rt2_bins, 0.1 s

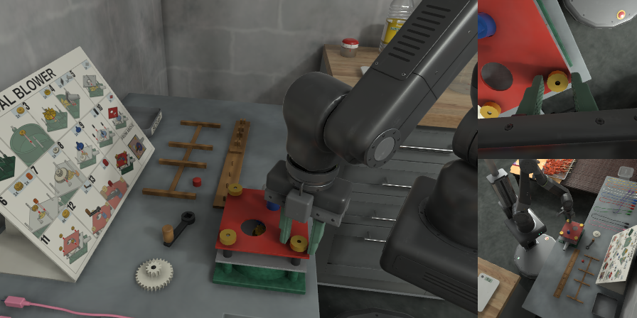R 279 278 105, 0 -1 -100, -100 -9 0, 35. Base. Camera 145 662 514, 46 -70 -55, -82 -57 3

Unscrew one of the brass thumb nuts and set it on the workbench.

0 128 128 128 128 128 128 255 128 128 128
